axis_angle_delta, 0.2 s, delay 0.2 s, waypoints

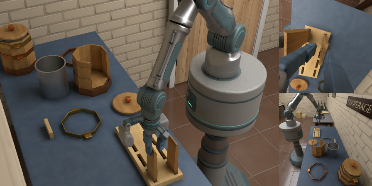R 418 370 180, 0 0 -100, 96 27 0, 27. Base. Camera 607 1327 1247, -12 -77 -63, -99 16 -1

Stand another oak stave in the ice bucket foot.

position: 0.0 0.0 0.0; gripper: 0.0
base: 0.0 0.0 0.0
